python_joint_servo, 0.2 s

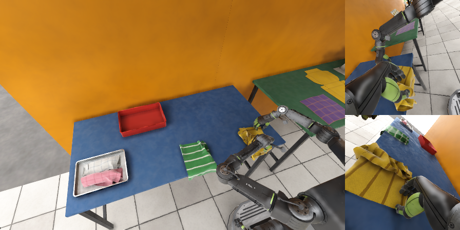R joints 74 28 -74 49 108 -69 -60, 612 -165 825, -5 4 -100, 30 95 2, 32, tips 15 23 124, 21 70 126, 4 71 125, -13 71 121, -27 73 109. L joints 76 35 -74 115 78 -59 22, 407 -18 928, -11 -15 -98, -50 86 -8, 32, tips 15 -23 125, 21 -70 126, 4 -70 125, -12 -71 122, -28 -73 109. Torso joints 354. Base. Camera 58 747 1909, 64 -20 -74, -31 -95 -2
right.servo_j([1.295, 0.494, -1.284, 0.851, 1.886, -1.196, -1.051])
right.gripper.move(0.032)
right.move_thumb(0.015, 0.023, 0.124)
right.move_index(0.021, 0.070, 0.126)
right.move_middle(0.004, 0.071, 0.125)
right.move_ring(-0.013, 0.071, 0.121)
right.move_little(-0.027, 0.073, 0.109)
left.servo_j([1.331, 0.610, -1.294, 2.002, 1.364, -1.037, 0.378])
left.gripper.move(0.032)
left.move_thumb(0.015, -0.023, 0.125)
left.move_index(0.021, -0.070, 0.126)
left.move_middle(0.004, -0.070, 0.125)
left.move_ring(-0.012, -0.071, 0.122)
left.move_little(-0.028, -0.073, 0.109)
torso.move(0.354)
base.move(0.000, 0.000, 0.000)

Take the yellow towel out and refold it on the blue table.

right.servo_j([1.286, 0.488, -1.281, 0.843, 1.884, -1.189, -1.058])
left.move_middle(0.004, -0.071, 0.125)
left.move_ring(-0.012, -0.072, 0.122)
